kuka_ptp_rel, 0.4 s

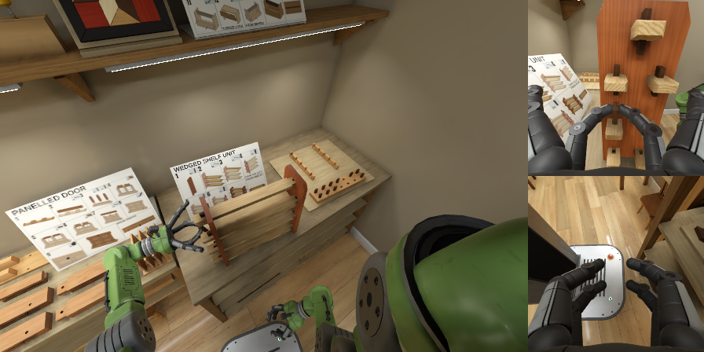R joints 36 -25 26 36 62 -85 -34, 183 -94 644, 0 71 -71, 100 0 0, 30, tips 18 -23 146, 18 23 146, -18 23 146, -18 -23 146. L joints 20 -1 41 33 130 -125 27, 513 95 1008, 16 -99 0, -99 -16 1, 126, tips 18 101 130, 18 -101 130, -18 -10 146, -18 10 146. Torso joints 820. Base. Head -18 48. Camera 107 -24 1666, 64 -21 -74, -31 -95 0

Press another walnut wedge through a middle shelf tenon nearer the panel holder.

R: PTP_REL {A1 -0.01, A2 0.07, A3 -0.03, A4 -0.05, A5 0.00, A6 -0.01, A7 0.02}
R: GRIP(29.6)
L: PTP_REL {A1 -0.68, A2 -0.11, A3 -0.12, A4 0.22, A5 -0.45, A6 1.05, A7 -0.59}
